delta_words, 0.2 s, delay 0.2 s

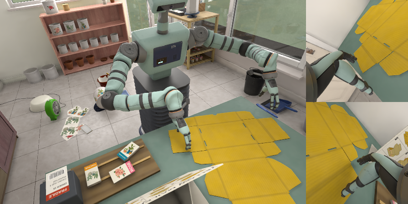R 79 636 552, -4 99 10, 35 11 -93, 81, tips 13 -10 103, 18 89 104, 3 90 105. L 515 595 725, -1 100 9, -17 -9 98, 81, tips 13 10 103, 18 -89 104, 3 -89 105. Base. Camera 1467, -5 60 80, 100 9 0

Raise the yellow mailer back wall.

R right 0 tipaway 0t500500500 L left 11 down 25 near 86 tipaway 1 cw 4 B500500500
